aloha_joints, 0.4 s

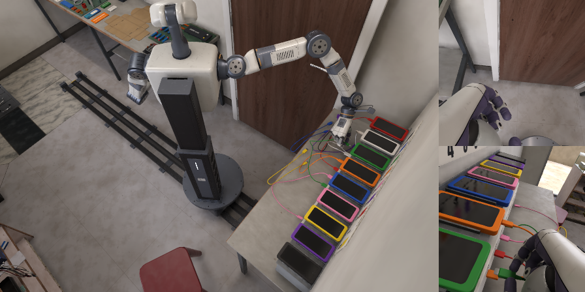R joints 137 71 111 74 -26 49 -18, -79 -747 919, -27 -29 -92, -77 64 3, 2, tips 17 34 107, 18 56 108, 6 45 65, -10 42 57, -21 41 52. L joints 15 27 -27 126 52 -96 54, 365 63 946, -51 -44 -74, -86 21 46, 14, tips 17 -26 106, 17 -67 108, 7 -43 74, -10 -40 66, -21 -39 60. Torso joints 768. Base. Camera -869 -352 2104, 53 15 -84, 12 -99 -10
[0.257, 0.473, -0.472, 2.203, 0.906, -1.680, 0.948, 0.15, 0.017, -0.026, 0.106, 0.017, -0.067, 0.108, 0.007, -0.043, 0.074, -0.010, -0.040, 0.066, -0.021, -0.039, 0.060, 2.395, 1.236, 1.940, 1.288, -0.445, 0.857, -0.320, 0.02, 0.017, 0.034, 0.107, 0.018, 0.056, 0.108, 0.006, 0.045, 0.065, -0.010, 0.042, 0.057, -0.021, 0.041, 0.052, 0.768, 0.000, 0.000, 0.000]

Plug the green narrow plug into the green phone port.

[0.257, 0.472, -0.473, 2.204, 0.904, -1.681, 0.949, 0.15, 0.017, -0.026, 0.107, 0.017, -0.067, 0.108, 0.007, -0.043, 0.075, -0.010, -0.040, 0.066, -0.021, -0.039, 0.059, 2.407, 1.268, 1.923, 1.226, -0.431, 0.890, -0.370, 0.00, 0.018, 0.038, 0.105, 0.019, 0.051, 0.105, 0.006, 0.045, 0.065, -0.010, 0.042, 0.057, -0.021, 0.041, 0.051, 0.768, 0.000, 0.000, 0.000]
